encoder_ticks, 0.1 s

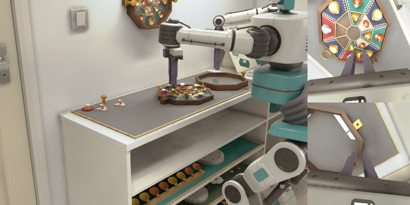R joints 103 35 -112 71 105 -80 -16, 569 -263 74, 0 0 -100, 75 -66 0, 27. L joints 97 39 -96 93 95 -88 -63, 495 191 90, -1 1 -100, -89 45 1, 21. Torso joints 257. Base. Camera -614 1419 550, 67 -67 -32, -71 -71 -1
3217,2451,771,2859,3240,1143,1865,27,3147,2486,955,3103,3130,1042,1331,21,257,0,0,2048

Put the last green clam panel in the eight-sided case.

3218,2451,771,2859,3241,1142,1865,27,3143,2369,959,3036,3136,1053,1252,15,256,0,0,2048
